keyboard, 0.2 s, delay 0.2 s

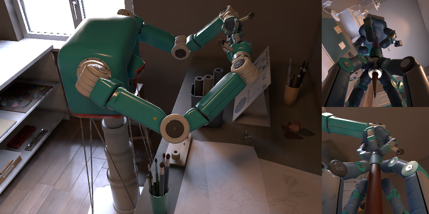R 267 487 1071, 7 0 100, 99 -15 -7, 24, tips 0 -19 123, 19 0 123, 0 19 123, -19 0 123. L 272 485 1147, -9 0 -100, 32 -95 -3, 10, tips 0 12 122, 12 0 122, 0 -12 123, -12 0 122. Base. Camera 1031, -2 59 81, 100 4 0

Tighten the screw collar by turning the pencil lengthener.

R> k2 l21 L> i2 j21 x10 index 0 0 1 middle 0 0 1
